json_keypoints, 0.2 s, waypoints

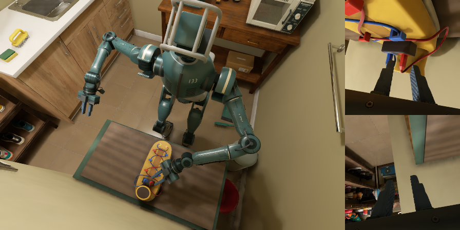R 402 -473 173, 74 -2 -67, 2 100 -1, 28. L 591 46 117, 66 -57 -49, 65 76 0, 28. Base. Camera 636 130 1040, -42 -13 -90, -36 93 3
{"right": {"points": [313.3, -470.9, 253.7, 402.0, -497.1, 173.5, 402.9, -449.1, 173.2]}, "left": {"points": [511.9, 113.7, 175.9, 606.6, 63.7, 116.6, 575.2, 27.4, 116.5]}, "base": [0.0, 0.0, 0.000]}

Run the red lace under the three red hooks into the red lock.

{"right": {"points": [313.1, -470.8, 253.8, 401.8, -497.1, 173.7, 402.7, -449.1, 173.4]}, "left": {"points": [488.6, 134.4, 196.2, 583.3, 84.4, 136.9, 551.9, 48.2, 136.7]}, "base": [-0.1, -0.1, 0.000]}
